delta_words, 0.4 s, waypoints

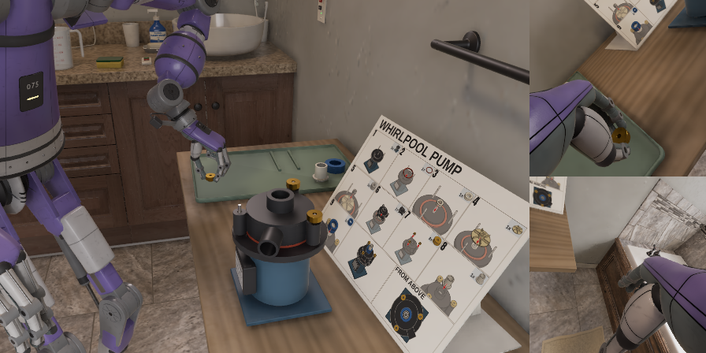R -286 374 401, 0 100 0, 89 0 -45, 96, tips 15 -12 123, 21 106 124, 4 106 125, -13 107 122. L -135 531 1055, 0 100 0, -99 0 14, 18, tips 15 -31 124, 24 -64 125, 6 -63 125, -10 -43 56. Base. Camera 596, 0 45 89, 100 -1 0

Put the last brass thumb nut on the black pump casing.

R right 0 L right 31 up 86 near 122 ccw 28 close 14t501485495i499507497m500508497r500500500 B500500500
